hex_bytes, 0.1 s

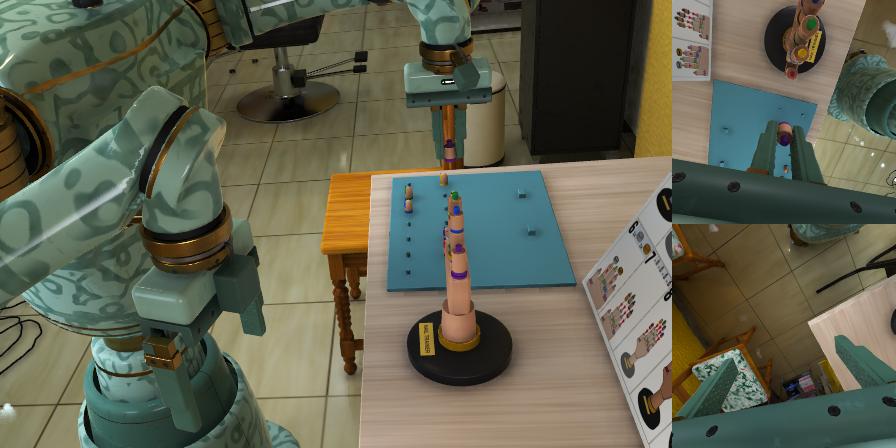R -145 419 464, 0 100 0, 36 0 93, 110. L 111 447 901, 0 100 -1, -100 1 7, 16. Base. Camera 1463, -6 52 85, 99 11 0

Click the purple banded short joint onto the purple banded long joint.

8008008008008008000009208077AB800800800FFF800800800
